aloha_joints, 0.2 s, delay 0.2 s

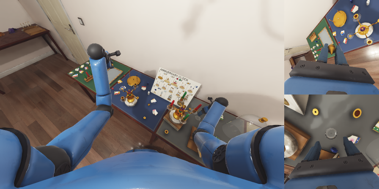R joints 44 23 74 2 -95 133, 448 -557 887, 5 0 -100, 6 -100 0, 74. L joints 0 40 109 0 -112 100, 672 216 1253, 61 0 -79, -78 -17 -60, 25. Torso joints 766. Base. Head -1 54. Camera 103 -1 1681, 58 -1 -81, -1 -100 0
[-0.002, 0.702, 1.902, -0.005, -1.952, 1.740, 0.27, 0.763, 0.399, 1.288, 0.033, -1.653, 2.323, 0.79, 0.766, 0.000, 0.000, 0.000, -0.010, 0.950]

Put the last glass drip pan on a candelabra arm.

[-0.002, 0.701, 1.905, -0.006, -1.953, 1.738, 0.22, 0.736, 0.417, 1.130, 0.002, -1.542, 2.127, 0.79, 0.766, 0.000, 0.000, 0.000, -0.009, 0.950]
